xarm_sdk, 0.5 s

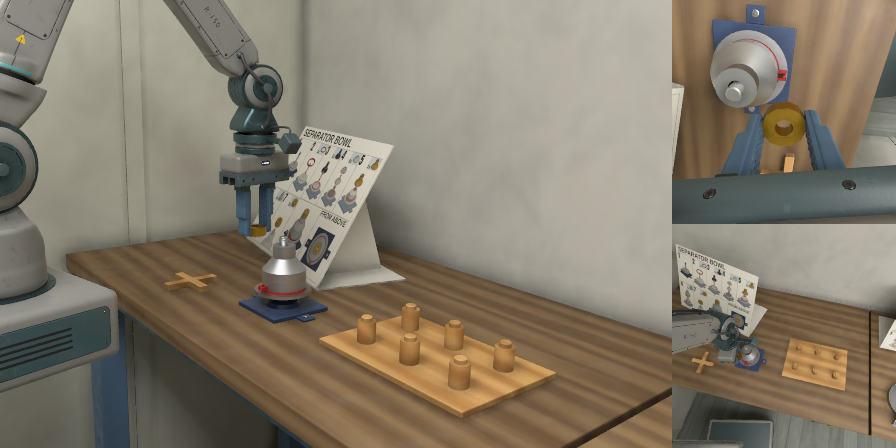R 454 -87 946, 0 0 -100, -100 2 0, 34. Base. Camera -319 -883 1201, 76 61 -22, 63 -77 3
arm.set_servo_cartesian([453.9, -87.4, 945.8, 179.9, 0.0, -91.1])
arm.set_gripper_position(264)
base.move(0.0, 0.0, 0.0)

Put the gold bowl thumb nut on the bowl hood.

arm.set_servo_cartesian([477.9, -103.3, 950.5, 180.0, -0.5, -42.4])
arm.set_gripper_position(182)
base.move(0.1, 0.0, 0.0)
